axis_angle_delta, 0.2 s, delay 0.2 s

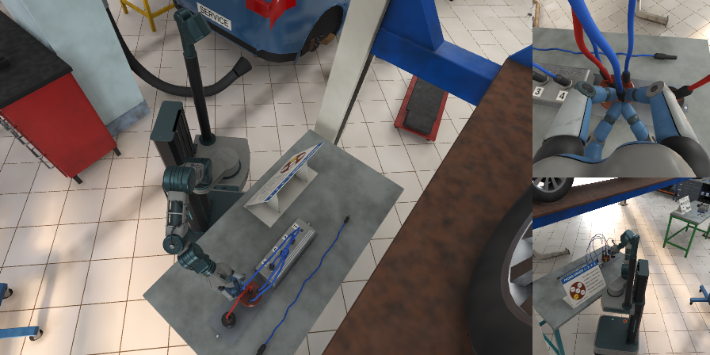R 192 -593 130, 65 -26 -72, -75 -38 -54, 9, tips 0 -20 155, 19 0 155, 0 9 149, -9 0 150. Base. Camera 264 -809 1363, 1 52 -86, 100 6 4

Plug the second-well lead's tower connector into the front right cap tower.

position: 0.0 0.0 0.1; rotation: -0.83 0.08 -0.55 0.1; gripper: 0.0; thumb: 0.0 1.9 -1.0; index: -3.6 0.1 -2.9; middle: 0.0 -2.0 -1.6; ring: 2.2 0.0 -1.6
base: 0.0 0.0 0.0
